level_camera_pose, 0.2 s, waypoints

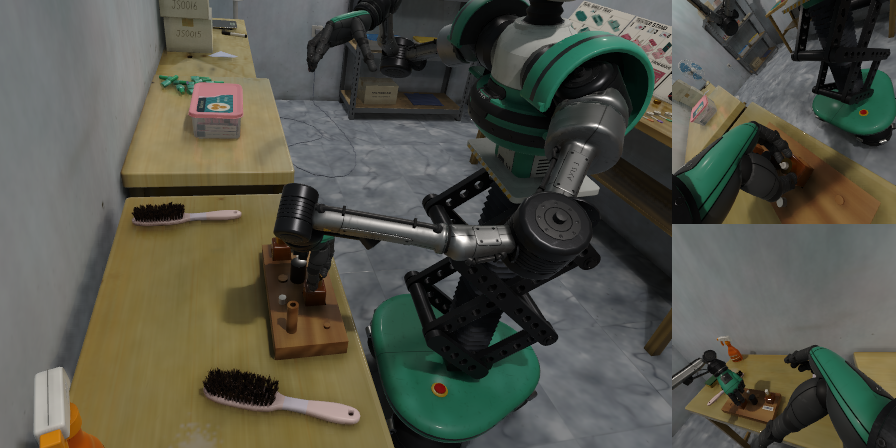R 41 255 941, 10 62 -78, -98 -6 -17, 96, tips 15 -12 123, 21 106 124, 4 106 125, -13 107 122, -28 104 102. L 18 533 611, 0 100 0, -22 0 -97, 22, tips 15 -29 124, 24 -65 125, 6 -65 125, -10 -42 56, -22 -41 51. Camera 614, 6 56 82, 100 -10 0
R510564485510562422402494483096t500500500i500500500m500500500r500500500l500500500 L505633403500600500478500403022t500500500i500500500m500500500r500500500l500500500

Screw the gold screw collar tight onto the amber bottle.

L504633403500600500478500402026t500502500i500498500m500498500r500500501
